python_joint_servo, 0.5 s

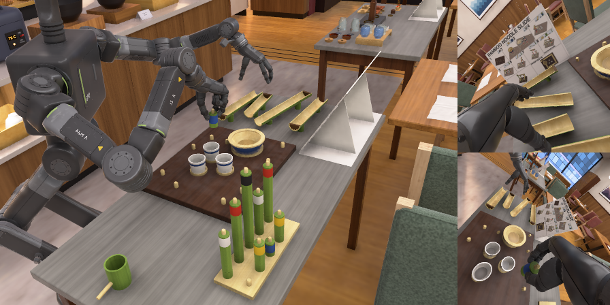R joints 67 34 -42 114 64 -92 19, 469 -97 258, 0 -1 -100, 74 67 -1, 18, tips 15 28 124, 23 59 125, 6 63 125, -10 43 56, -22 42 51. L joints 60 47 -35 77 64 -74 -7, 610 353 174, 0 0 -100, -93 36 0, 96, tips 15 12 123, 21 -106 124, 4 -106 125, -13 -107 122, -28 -104 102. Torso joints 256. Base. Camera 566 -1156 801, -5 84 -54, 100 1 -6
right.servo_j([1.164, 0.594, -0.740, 1.992, 1.124, -1.613, 0.339])
right.gripper.move(0.018)
right.move_thumb(0.015, 0.028, 0.124)
right.move_index(0.023, 0.059, 0.125)
right.move_middle(0.006, 0.063, 0.125)
right.move_ring(-0.010, 0.043, 0.056)
right.move_little(-0.022, 0.042, 0.051)
left.servo_j([1.043, 0.815, -0.605, 1.345, 1.118, -1.284, -0.126])
left.gripper.move(0.096)
left.move_thumb(0.015, 0.012, 0.123)
left.move_index(0.021, -0.106, 0.124)
left.move_middle(0.004, -0.106, 0.125)
left.move_ring(-0.013, -0.107, 0.122)
left.move_little(-0.028, -0.104, 0.102)
torso.move(0.256)
base.move(0.000, 0.000, 0.000)

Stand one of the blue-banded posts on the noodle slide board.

right.servo_j([1.131, 0.290, -0.949, 1.792, 0.934, -1.459, 0.282])
right.gripper.move(0.003)
right.move_thumb(0.016, 0.040, 0.121)
right.move_index(0.023, 0.056, 0.124)
right.move_middle(0.006, 0.055, 0.122)
right.move_little(-0.021, 0.041, 0.051)
left.servo_j([1.043, 0.816, -0.605, 1.347, 1.119, -1.283, -0.125])
